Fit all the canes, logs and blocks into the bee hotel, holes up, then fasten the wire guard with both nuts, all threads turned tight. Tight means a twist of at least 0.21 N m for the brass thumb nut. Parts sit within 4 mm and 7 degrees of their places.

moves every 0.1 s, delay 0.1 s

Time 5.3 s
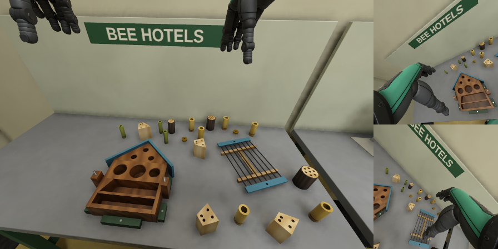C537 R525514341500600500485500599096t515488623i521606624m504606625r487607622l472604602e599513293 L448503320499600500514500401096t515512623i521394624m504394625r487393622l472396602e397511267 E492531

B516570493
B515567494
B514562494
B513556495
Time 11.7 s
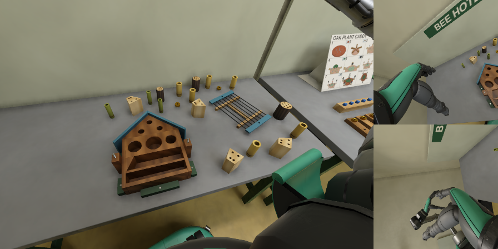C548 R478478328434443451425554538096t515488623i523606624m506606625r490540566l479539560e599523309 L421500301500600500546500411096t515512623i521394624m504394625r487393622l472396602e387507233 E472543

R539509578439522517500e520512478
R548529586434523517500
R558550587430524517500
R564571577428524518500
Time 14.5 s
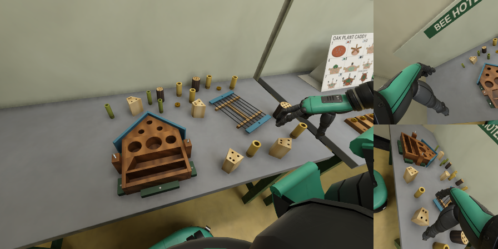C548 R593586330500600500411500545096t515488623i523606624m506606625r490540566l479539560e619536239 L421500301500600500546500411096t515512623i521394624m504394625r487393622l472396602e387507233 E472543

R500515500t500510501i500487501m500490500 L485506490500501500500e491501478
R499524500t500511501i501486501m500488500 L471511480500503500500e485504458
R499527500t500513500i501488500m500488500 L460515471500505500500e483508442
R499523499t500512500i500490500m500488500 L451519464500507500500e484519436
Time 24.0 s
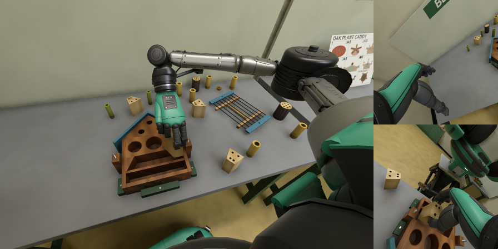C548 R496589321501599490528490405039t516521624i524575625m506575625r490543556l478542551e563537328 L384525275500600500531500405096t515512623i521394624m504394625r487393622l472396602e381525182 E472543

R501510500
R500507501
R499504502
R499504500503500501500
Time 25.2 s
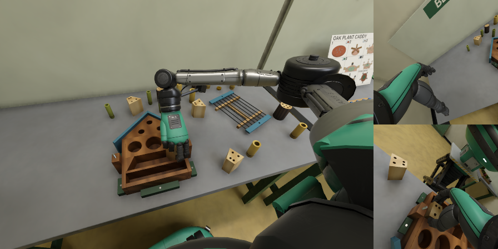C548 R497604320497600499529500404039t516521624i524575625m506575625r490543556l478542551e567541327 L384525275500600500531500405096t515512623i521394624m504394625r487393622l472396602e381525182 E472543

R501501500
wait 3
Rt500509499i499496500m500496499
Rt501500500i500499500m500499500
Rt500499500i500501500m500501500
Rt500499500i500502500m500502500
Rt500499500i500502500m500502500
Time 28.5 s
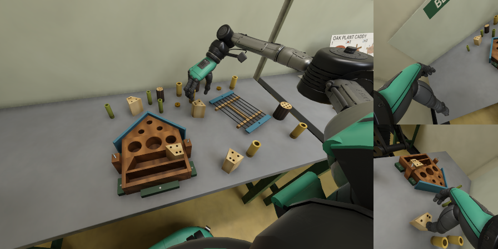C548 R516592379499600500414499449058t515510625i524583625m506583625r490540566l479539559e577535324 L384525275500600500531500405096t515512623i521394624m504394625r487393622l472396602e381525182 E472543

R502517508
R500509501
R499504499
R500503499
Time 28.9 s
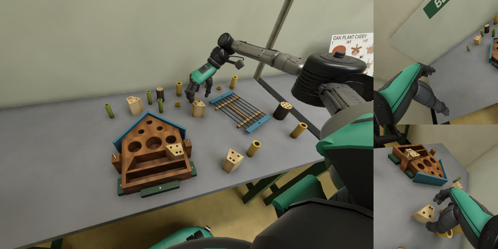C548 R517598383500600500411500455058t515510625i524583625m506583625r490540566l479539559e575538325 L384525275500600500531500405096t515512623i521394624m504394625r487393622l472396602e381525182 E472543

hold
hold
hold
hold
R499505499t500503500i500499500m500499500
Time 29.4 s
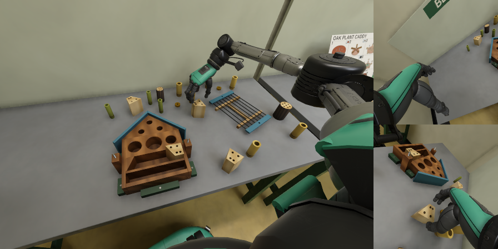C548 R517599383500600500411500455058t515510625i524583625m506583625r490540566l479539559e575539325 L384525275500600500531500405096t515512623i521394624m504394625r487393622l472396602e381525182 E472543

R499512499t500507500i500496500m500496500r500500498l500500499
R499517499t500501500i500499500m500499500r500500501l500499500
R499517499t500505500i500497500m500497500r500500499l500500499
R499514499t500501500i500498500m500498500r500500501l500500501
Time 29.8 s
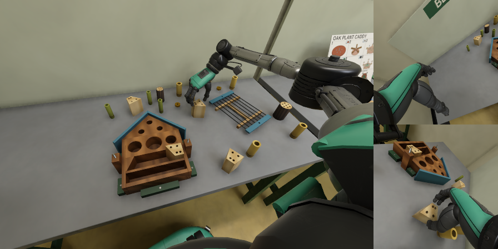C548 R516604382500600500411500455052t515514625i524581625m506581625r490540566l479539559e574540325 L384525275500600500531500405096t515512623i521394624m504394625r487393622l472396602e381525182 E472543

R500509500500500501500t500503500
R501505500t500510499i500494500m500494499r500500498l501500499
Rt500502500i500499500m500499500r500501500l501500500
Rt500498500r500500501
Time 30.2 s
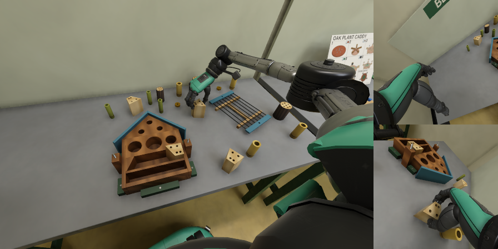C548 R516607382499600500411499455042t515520624i524577625m506577625r490540565l479539559e574542325 L384525275500600500531500405096t515512623i521394624m504394625r487393622l472396602e381525182 E472543

R500499500t500501500i500499500m500499500r500500501l500500501
Rt500509499i500494500m500495499r500500499l500500499
Rt501516497i499491499m500492498r500500497l500500497
Rt501517496i499491498m500492498
Rt501517496i499491498m500491498r500500497l501500497
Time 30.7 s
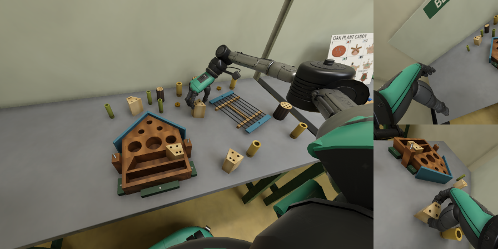C548 R516607382499600500411499455040t515520624i524576626m506576625r490540565l479539558e574542325 L384525275500600500531500405096t515512623i521394624m504394625r487393622l472396602e381525182 E472543

Rr500500497
Rl501501498
Rr500500497l500500498
hold
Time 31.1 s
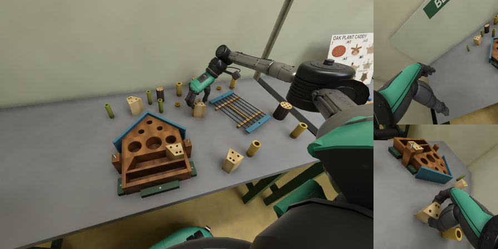C548 R516607382499600500411499455039t515521624i524575625m506575625r490540560l479540554e574542325 L384525275500600500531500405096t515512623i521394624m504394625r487393622l472396602e381525182 E472543

Rr500501497l500500498
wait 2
R500491500r500501498l500501499
R500481500
R500462500e506483500
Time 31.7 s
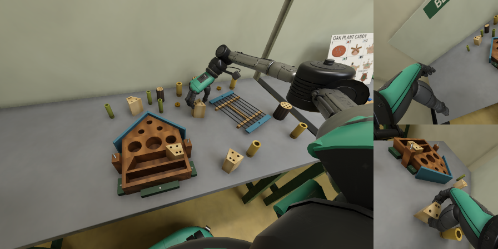C548 R516606382499600500411499455039t515521624i524575625m506575625r490541557l479540552e574542325 L384525275500600500531500405096t515512623i521394624m504394625r487393622l472396602e381525182 E472543

R499448498r499501499l500501499
R494439491500506500500
R488443481500513500500
R478460467501521500500
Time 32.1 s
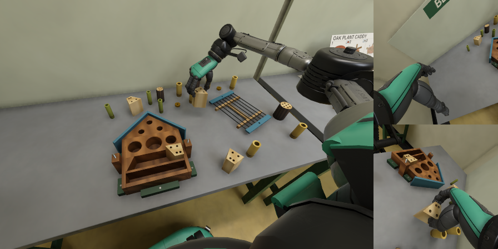C548 R515588381499600500410500457039t515521624i524575625m506575625r490542556l478541551e578535324 L384525275500600500531500405096t515512623i521394624m504394625r487393622l472396602e381525182 E472543

R470479456501527500500
R467493451501531501500e534493477
R468498453501532502500
R469500455501532503500
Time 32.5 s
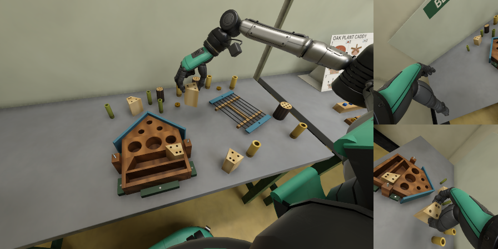C548 R505577366501600503400501491039t515521624i524575625m506575625r490542556l478542551e592531316 L384525275500600500531500405096t515512623i521394624m504394625r487393622l472396602e381525182 E472543

R470501456501532503500
R471500457501532503500
R471500458500532502500
R470500458500532503500
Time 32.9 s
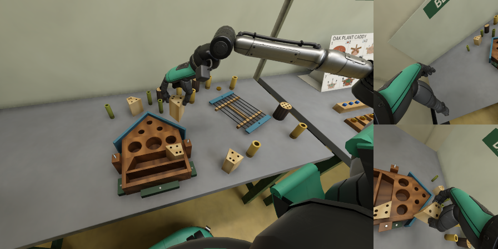C548 R493577348499600505406497535039t515521624i524575625m506575625r490542556l478542551e596530312 L384525275500600500531500405096t515512623i521394624m504394625r487393622l472396602e381525182 E472543

R470500458501533503500e467494524
R469499457501533503500
R468499456501532503500
R466503453501532504500
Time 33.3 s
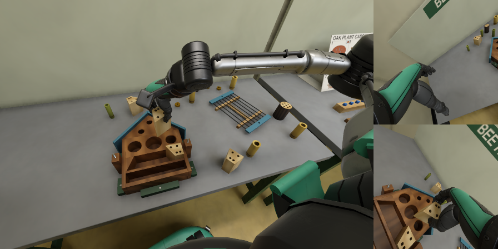C548 R481577331498600507431494572039t515521624i524575625m506575625r490542556l478542551e584528321 L384525275500600500531500405096t515512623i521394624m504394625r487393622l472396602e381525182 E472543

R467509453501531504500
R474519462501524503500e422508512
R483527475500516501500e445512503
R492525489500508500500
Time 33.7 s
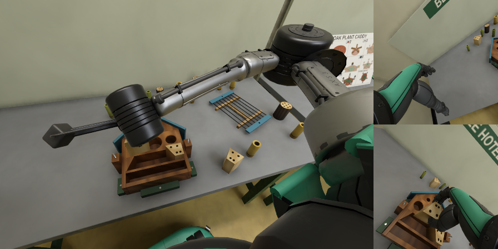C548 R469580313497599510466489593039t515521624i524575625m506575625r490542556l478542551e551529330 L384525275500600500531500405096t515512623i521394624m504394625r487393622l472396602e381525182 E472543

R498517497499503500500
R501508500
R501504500
R500502500500500500500
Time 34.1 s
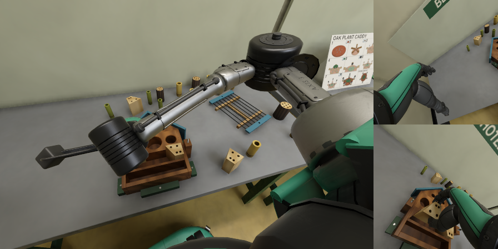C548 R466588310497599510473489596039t515521624i524575625m506575625r490542556l478542551e544533330 L384524275500600500531500405096t515512623i521394624m504394625r487393622l472396602e381525182 E472543

Rt502517497r500501500
hold
hold
hold
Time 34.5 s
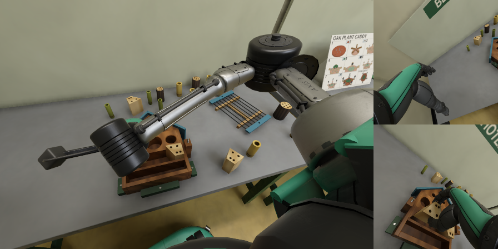C548 R467589310497599510473489596039t516521624i524575625m506575625r490543556l478542551e544533330 L384525275500600500531500405096t515512623i521394624m504394625r487393622l472396602e381525182 E472543

R499502498501500499500
R498505496502499498500
R498509497
R500511499
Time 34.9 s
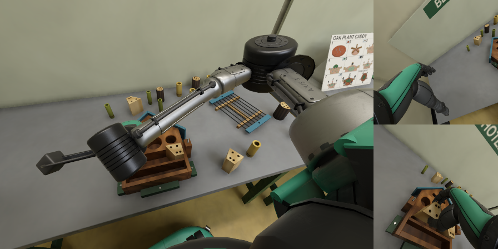C548 R466590309499599512472488595039t516521624i524575625m506575625r490543556l478542551e542534330 L384525275500600500531500405096t515512623i521394624m504394625r487393622l472396602e381525182 E472543

R501508498
R501504497
R500504500497500499500
R499507503494500498500
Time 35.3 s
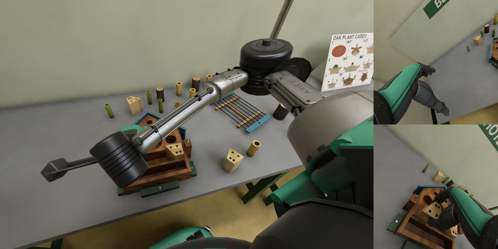C548 R466593309499599512472489595039t516521624i524575625m506575625r490543556l478542551e541535330 L384524275500600500531500405096t515512623i521394624m504394625r487393622l472396602e381525182 E472543

R498514506493500498500
R498520505494500498500e504506500
R498522503496500499500e500507499
R497518501
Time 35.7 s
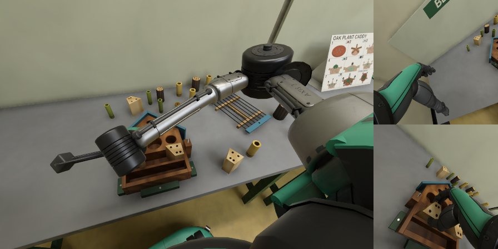C548 R465600310502600503472498596039t516521625i524575625m506575625r490543556l478542551e543538330 L384525275500600500531500405096t515512623i521394624m504394625r487393622l472396602e381525182 E472543

R498513499
R499508500
hold
R499501500
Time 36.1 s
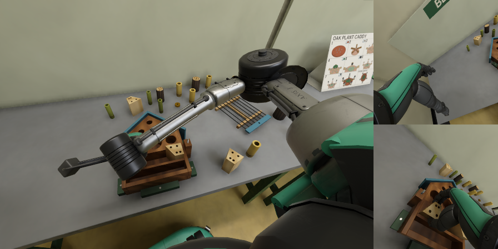C548 R465605310502600502472499596039t515521625i524575625m506575625r490543556l478542551e542540329 L384525275500600500531500405096t515512623i521394624m504394625r487393622l472396602e381525182 E472543

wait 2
Rt501509498i500496499m500496499
Rt501500500i501500500m500499500
Rt500499500i500501500m500501500
Rt500499500i500502500m500502500
Rt500499500i499502500m500503500
Rt500498500i500503500m500503500
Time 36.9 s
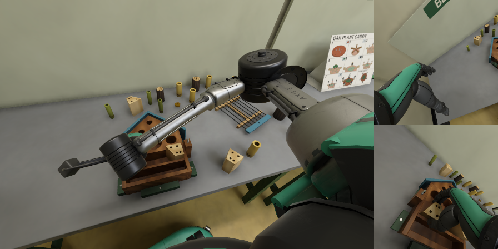C548 R465605310502600502472499596044t515518625i524577625m506577625r490543556l478542551e542540329 L384525275500600500531500405096t515512623i521394624m504394625r487393622l472396602e381525182 E472543

Rt500497500i500503500
Rt500496500i500501500m500501500r500499502l500499501
Rr500500504l501498505
Rr500499504l500499504
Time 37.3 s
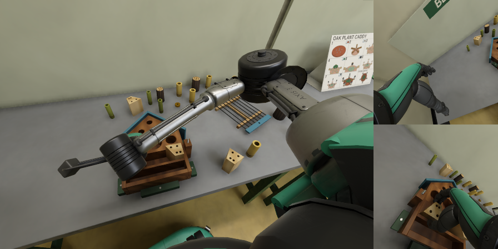C548 R465605310502600502472498596049t515515625i524580625m506580625r490542557l478541552e542540329 L384525275500600500531500405096t515512623i521394624m504394625r487393622l472396602e381525182 E472543

R501495500r500498506l500499503
R501487500r500498505l500500502
R504474504500497500500t500496500i500504500m500504500r500500503
R510461510500492500500r500500502l501500502e527476503
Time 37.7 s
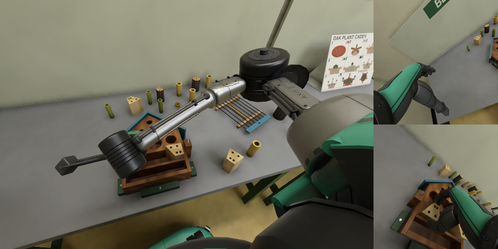C548 R465602310502600502471498596050t515514625i523579625m506580625r490540564l478540556e543539330 L384525275500600500531500405096t515512623i521394624m504394625r487393622l472396602e381525182 E472543

R519461521500484500500r500500502
R530474533500476499500l500500502
R537488541499471499500l500500502
R537496542499469500500
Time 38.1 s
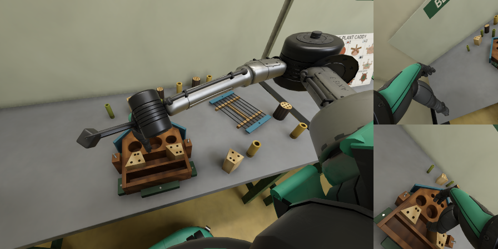C548 R474589320502600502448499585058t515511625i523583625m507583625r490541566l478540558e561531329 L384525275500600500531500405096t515512623i521394624m504394625r487393622l472396602e381525182 E472543

R535499538499468500500
R534500535500469500500
R535499531500469500500
R538499526500469500500
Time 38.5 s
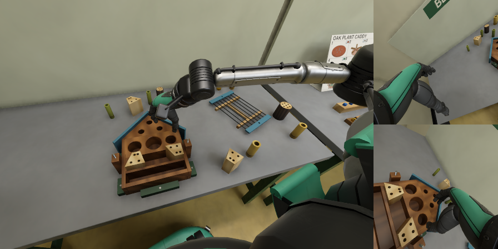C548 R488589335501600501417500555058t515510625i523583625m506583625r490541566l478540559e590531317 L384525275500600500531500405096t515512623i521394624m504394625r487393622l472396602e381525182 E472543

R541499519500469500500
R543500511500469500500
R543500500500468500500
R542500491499468500500
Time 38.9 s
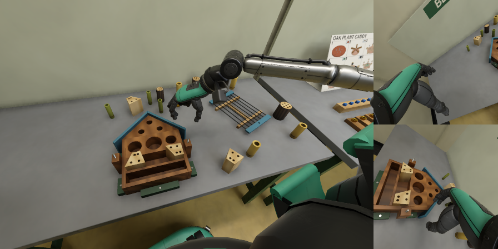C548 R504588342500600501401500516058t515510625i523583625m506583625r490541566l478540559e603531306 L384525275500600500531500405096t515512623i521394624m504394625r487393622l472396602e381525182 E472543

R540500482499468499500
R539500475499468499500
R538501469499467499500
R537501466499467499500
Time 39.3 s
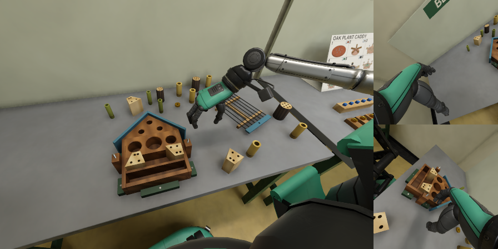C548 R521588335499600501404500472058t515510625i523583625m506583625r490541566l478540559e610532297 L384525275500600500531500405096t515512623i521394624m504394625r487393622l472396602e381525182 E472543

R538502464499468499500e512502479
R540505462499469499500e512505476 Le499501502
R536512465499473499500
R528520473499478499500
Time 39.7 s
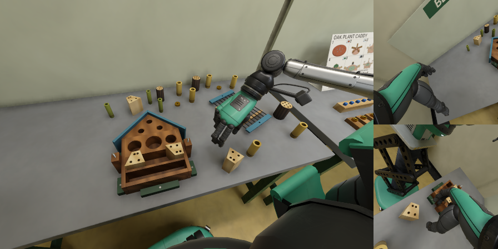C548 R536589320498600501424499435058t515510625i523583625m506583625r490541566l478540559e615532287 L384524274500600500531500405096t515512623i521394624m504394625r487393622l472396602e381525182 E472543

R518524482499485498500
R508519492
R502511498
R500506500
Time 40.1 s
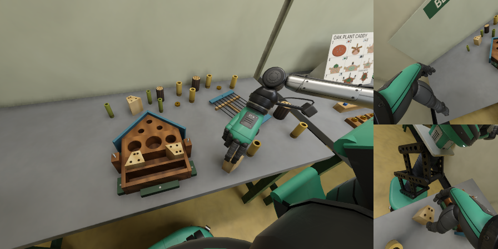C548 R543597314499600500436499423058t515510625i523583625m506583625r490541566l478540559e617532283 L384524275500600500531500405096t515512623i521394624m504394625r487393622l472396602e381524182 E472543

hold
hold
R500500500
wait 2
R501506500t500503500i500498500m500499500
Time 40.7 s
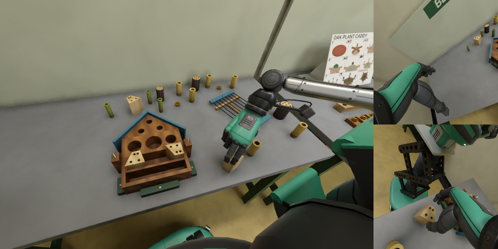C548 R543598314500600500437500423058t515510625i523583625m506583625r490541566l478540559e617532284 L384524274500600500531500405096t515512623i521394624m504394625r487393622l472396602e381524182 E472543

R501511500t501507499i500496500m500497499r500500498l501500499
R501516500t501500500i500499500m500499500r500499500l501499500
R500516500501500500500t500505500i500497500m500497500r500500499
R500513500t500501500r500500501l500500501
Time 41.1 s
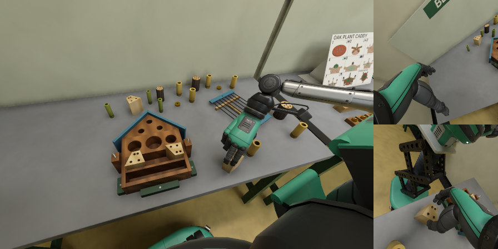C548 R543602315500600500437500423051t515515624i523580625m506581625r490540565l479539559e616532285 L384524274500600500531500405096t515512623i521394624m504394625r487393622l472396602e381524182 E472543

R500508500t500503500i500498500m500499500
R500504500t500509499i500495500m500496500r500500499l500501499
Rt500501500i500499500m500499500r500500501l501500500
Rt500498500m500499500l500499500
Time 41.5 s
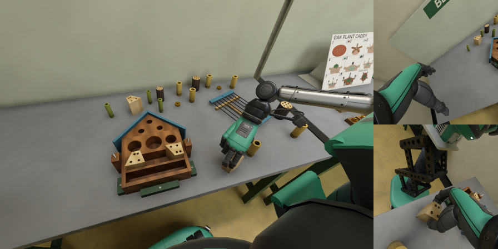C548 R543606314500600500437500423046t515518624i523578625m506579625r490540566l479539559e616532285 L384524274500600500531500405096t515512623i521394624m504394625r487393622l472396602e381525182 E472543

Rt500498500m500498500r500500501
Rm500495500
Rt500499500
Rt500499500m500495500l500501500
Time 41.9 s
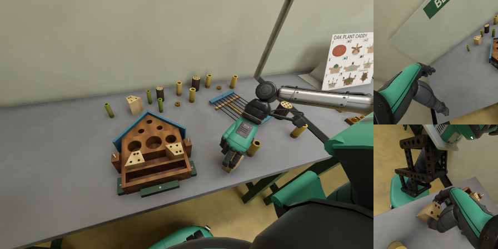C548 R543606314500600500436500423045t515517624i523578625m506576625r490540566l479538559e616532285 L384524274500600500531500405096t515512623i521394624m504394625r487393622l472396602e381524182 E472543

Rt500505500i500498500m500499500r500500499
Rt500512499i500495500m500497499r500500497l501501498
Rt501518497i500492499m500494498
Rm500492497r500500497l501500497
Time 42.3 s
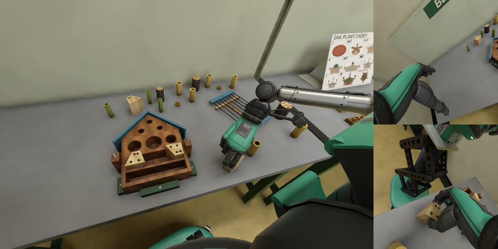C548 R543606314500600500436500423042t515519624i523576625m506575625r490540565l479539559e616532285 L384524274500600500531500405096t515512623i521394624m504394625r487393622l472396602e381524182 E472543

Rt501516497i499492499m499489497r500500497
Ri499492499r500500497l500500498
Rt501516497r500500497l500500498
Rr500500497l500500498
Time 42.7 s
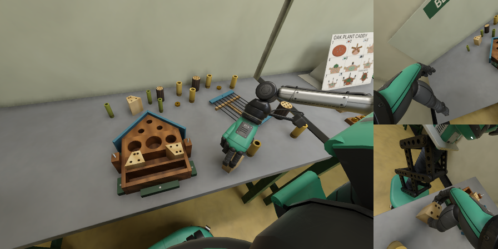C548 R543606314500600500436500423039t515520624i523575625m506574625r490540561l479540555e616532285 L384524274500600500531500405096t515512623i521394624m504394625r487393622l472396602e381524182 E472543

hold
Rr500501497l500501498
hold
hold
R500493500r500501499l500501498
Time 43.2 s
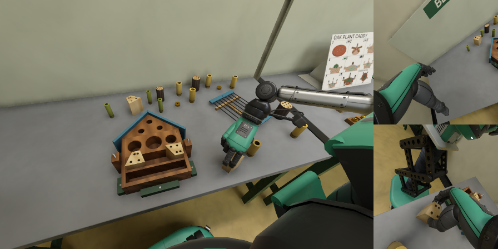C548 R543606314500600500436500423039t515520624i523574625m506574625r490541558l479540553e616532285 L384524274500600500531500405096t515512623i521394624m504394625r487393622l472396602e381524182 E472543

R500484500
R500467500
R499452499500499500500t500517497r499501499
R492442499499496500500
